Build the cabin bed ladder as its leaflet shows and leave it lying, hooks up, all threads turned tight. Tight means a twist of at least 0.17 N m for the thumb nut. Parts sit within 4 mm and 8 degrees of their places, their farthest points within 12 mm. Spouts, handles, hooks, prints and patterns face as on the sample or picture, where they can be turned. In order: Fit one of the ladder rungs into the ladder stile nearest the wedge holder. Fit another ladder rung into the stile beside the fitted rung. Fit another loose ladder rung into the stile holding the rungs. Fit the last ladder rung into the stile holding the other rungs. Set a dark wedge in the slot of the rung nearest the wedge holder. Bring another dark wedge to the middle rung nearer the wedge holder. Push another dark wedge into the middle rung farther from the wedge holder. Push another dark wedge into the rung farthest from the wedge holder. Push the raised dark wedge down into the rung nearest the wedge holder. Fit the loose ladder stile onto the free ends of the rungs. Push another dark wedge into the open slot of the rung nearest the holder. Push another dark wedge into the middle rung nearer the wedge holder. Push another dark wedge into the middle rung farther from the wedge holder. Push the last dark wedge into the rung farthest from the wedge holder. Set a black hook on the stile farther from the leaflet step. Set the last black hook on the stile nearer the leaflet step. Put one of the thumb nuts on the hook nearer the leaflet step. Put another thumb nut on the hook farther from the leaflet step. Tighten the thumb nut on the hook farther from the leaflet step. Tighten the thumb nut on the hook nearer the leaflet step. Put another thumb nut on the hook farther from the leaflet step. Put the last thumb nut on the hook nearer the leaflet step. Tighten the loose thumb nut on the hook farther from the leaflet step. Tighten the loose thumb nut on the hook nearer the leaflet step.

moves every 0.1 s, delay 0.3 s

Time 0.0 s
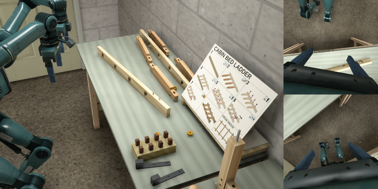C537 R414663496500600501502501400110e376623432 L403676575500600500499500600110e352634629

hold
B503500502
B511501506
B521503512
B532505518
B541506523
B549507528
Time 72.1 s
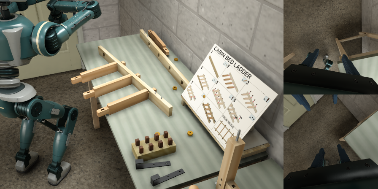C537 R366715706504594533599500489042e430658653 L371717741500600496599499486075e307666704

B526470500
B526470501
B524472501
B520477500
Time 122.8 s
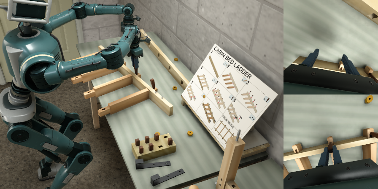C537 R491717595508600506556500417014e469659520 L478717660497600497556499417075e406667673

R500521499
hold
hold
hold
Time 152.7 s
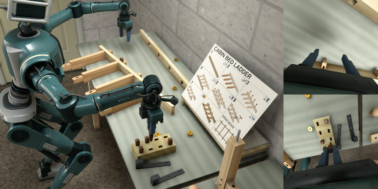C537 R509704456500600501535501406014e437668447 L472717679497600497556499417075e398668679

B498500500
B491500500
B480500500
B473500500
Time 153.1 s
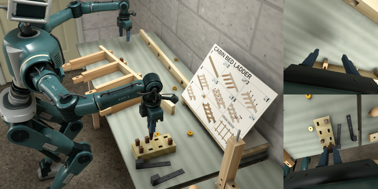C537 R509703456500600501535501406014e437668447 L471717679497600497556499417075e398668679

B477500500
B490501500
B500504500
B502509500
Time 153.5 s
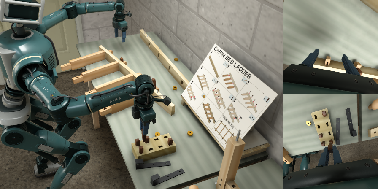C537 R500703452500600501535501406014e430668444 L463716676497600497556499417075e391668677

B501515500
B500521500
B500526500
B500529499
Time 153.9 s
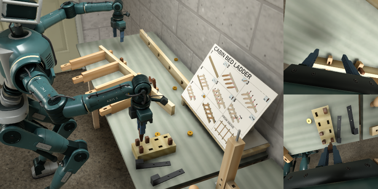C537 R499703454500600501535501406014e427668445 L461717678497600497556499417075e388668678

R500499500 B500532499
B500534499
B500535499
B500534499
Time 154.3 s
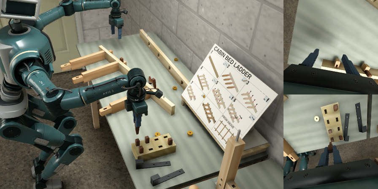C537 R494703465500600501535501406014e423668455 L457716689497600497556499417075e384668688

B500533500
B500531500
B500528499
B500524499
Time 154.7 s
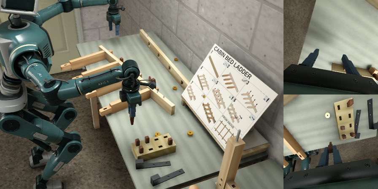C537 R489703479500600501535501406014e417668469 L452716703497600497555499417075e379668702

B500519500
B500514500
B500509500
hold
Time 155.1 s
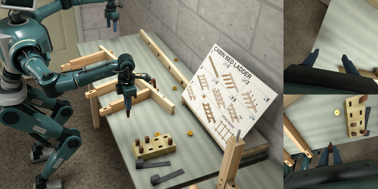C537 R484703490500600501535500406014e413668481 L448717714497600497555499417075e375668714

hold
R500501501
R497500512
R495499525500499500500
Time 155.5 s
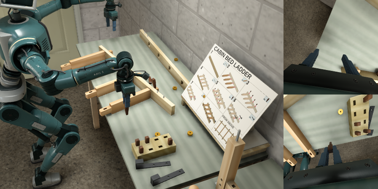C537 R483703493500600501535500406014e411668485 L447717717497600497555499417075e373668718

R492500539500498500500
R490500549500498500500
R489500552500498500500
R488500552501498501500
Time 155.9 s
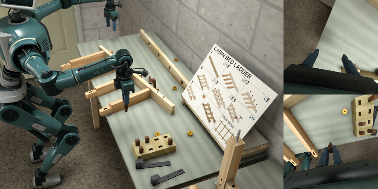C537 R482703501500600500535500407014e411668485 L447716717497600497555499417075e373668718

R488500552501498501500e509492508
R489500553500497500500
R489499553500497500500
R489500553501498500500
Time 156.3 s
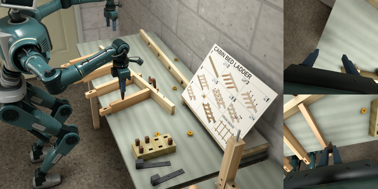C537 R477703524500600500538500408014e414667487 L447716717497600497555499417075e373668718

R489500553501498500500
R488500553500498500500
R488500553501498500500e519488525
R489500553501498500500e519486529
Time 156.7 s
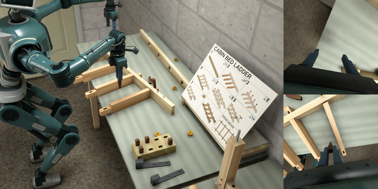C537 R472703547500600500542500409014e420663493 L447716717497600497555499417075e373668718

R489500552500498500500e520488533
R488500553500497500500e519489535
R488500553
R489500553501498500500
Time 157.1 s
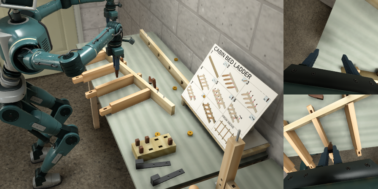C537 R467702571500600500545500410014e429658504 L447717717497600497555499417075e373668718

R489500552501497500500
R488500553
R488500553500498500500e508491547
R489500552500498500500
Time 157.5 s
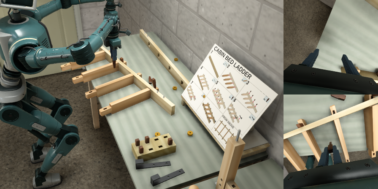C537 R461702595500600500548500412014e437654521 L447716717497600497555499417075e373668718

R489499552501498500500
R489500552501497500500
R488500553
R488500553500498499500e492499551
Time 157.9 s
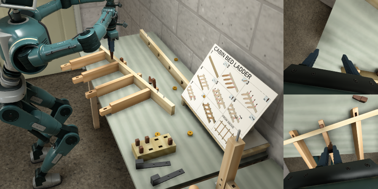C537 R456703618500600500551500414014e441651542 L447717717497600497555499417075e373668718

R489499553500498499500e487499552
R489501552501498500500e484502551
R489507549501498500500
R491514542501498499500
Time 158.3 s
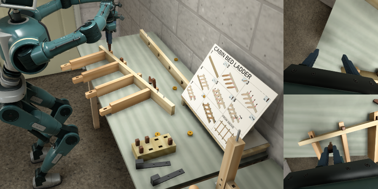C537 R451702642500600500554500416014e440652565 L447716717497600497555499417075e373668718

R495519527
R499520512500499500500
R500513503
R500505500
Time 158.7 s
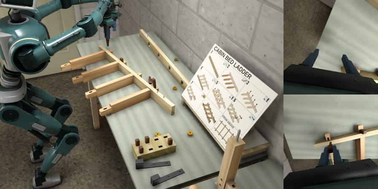C537 R446707662500600500556500417014e432655587 L447717717497600497555499417075e373668718

hold
hold
hold
hold
hold
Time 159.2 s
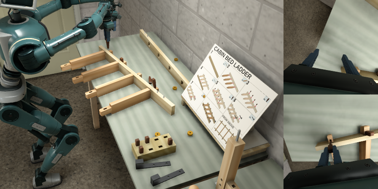C537 R446711664500600500556500417014e431658590 L447716717497600497555499417075e373668718

R501499501
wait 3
R500505500
R499511500500500499500
R500513500
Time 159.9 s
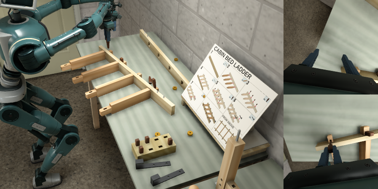C537 R446711664500600500556500417014e431658591 L447716717497600497555499417075e373668718

R500512500
R500512500
R500513500
R500514500e501504499
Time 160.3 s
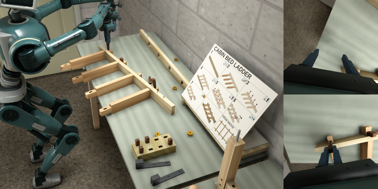C537 R446715664501600500556500417014e431660590 L447716717497600497555499417075e373668718

R500517500e501505499
R500516499e501506500
hold
hold
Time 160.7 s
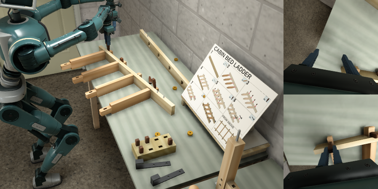C537 R446718664501600501556500417014e432662590 L447716717497600497555499417075e373668718

hold
hold
R500519500
R500524500
R500528499
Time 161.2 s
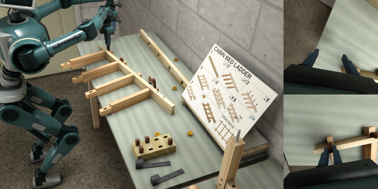C537 R446718664501600501556500417014e432661590 L446716717497600497555499417075e373668718

R500530499
R499529499
R499528499
R499530498
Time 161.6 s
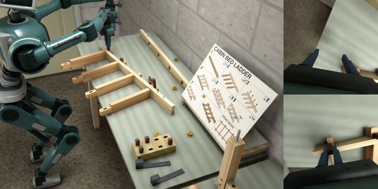C537 R446722664502600501556500417015e432663590 L446716717497600497555499417075e373668718

R499529499
R499525499
hold
hold
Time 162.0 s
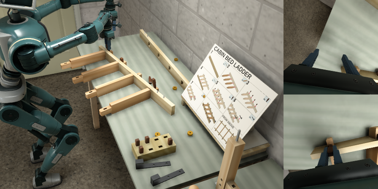C537 R446726664501600501556500417015e433665590 L446716717498600498555499417075e373668718

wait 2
R500510499500500501500
R500502500500500500517
R500500500
hold
R499500500
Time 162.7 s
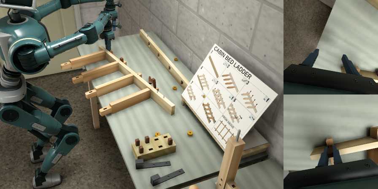C537 R446727664501600501556500417015e433666590 L447716717497600497555499417075e373668718

hold
hold
R500490500
R500480500e498487500
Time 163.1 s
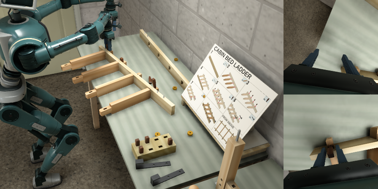C537 R446727664501600501556500417032e433666590 L447716717497600497555499417075e373668718

R499478500
R499482500499500501500
R499489500
hold
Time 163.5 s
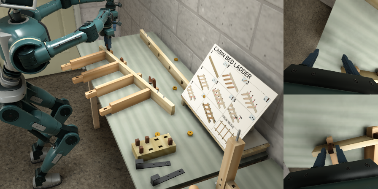C537 R446721664501600501556500417032e433663590 L447716717497600497555499417075e373668718

hold
R500501500500500500468
hold
hold
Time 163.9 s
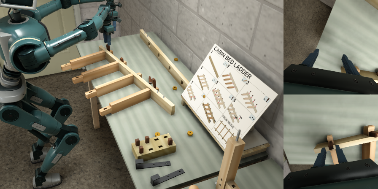C537 R446717664500600500556500417032e432661590 L447716717497600497555499417075e373668718

hold
hold
hold
hold
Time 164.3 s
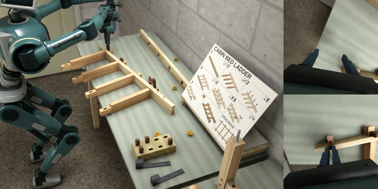C537 R446717664500600500556500417005e432661590 L447716717497600497555499417075e373668718

hold
R500506499
R500512499
R500514500
R500520500
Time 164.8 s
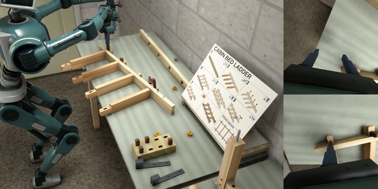C537 R446717664500600500556500417000e432661590 L447716717497600497555499417075e373668718

R499526499
R499532499
R499534499
R499533498
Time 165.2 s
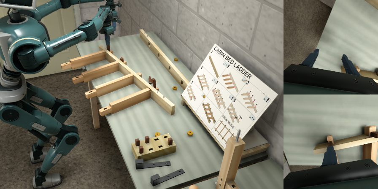C537 R446719664501600502556501417000e432662590 L446716717498600498555499417075e373668718

R499528498
hold
hold
hold
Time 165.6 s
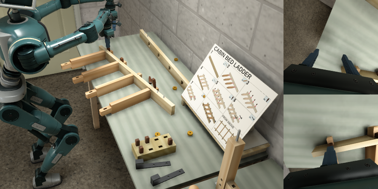C537 R446723664502600502556501417000e433664590 L446716717498600498555499417075e373668718

hold
R498515498
R498505498e499497501
R499496498
R499489499499500501532
R500489500500500500500
hold
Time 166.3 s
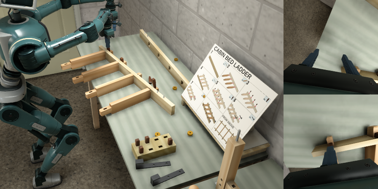C537 R446723664500600501556500417000e433664590 L447717717497600497555499417075e373668718

hold
hold
hold
hold
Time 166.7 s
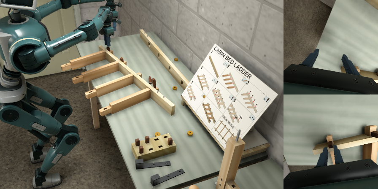C537 R445719664500600500556500417024e432662590 L447716717497600497555499417075e373668718

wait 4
R500501500
hold
hold
hold
R500494500
R500488500
R500491500
